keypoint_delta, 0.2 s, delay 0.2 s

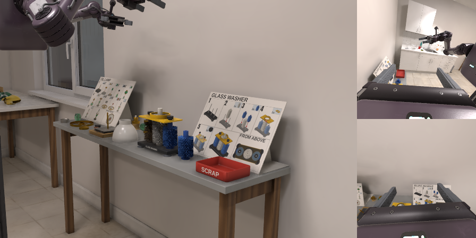R -102 -137 1563, 69 32 65, 70 -5 -71, 110. L -284 -105 1980, 47 9 -88, -87 -12 -48, 110. Base. Camera 1221, 0 18 98, 100 -1 0

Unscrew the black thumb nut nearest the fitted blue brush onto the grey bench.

R502501499500499499500500499 L502500499500500499500500499 B578409544
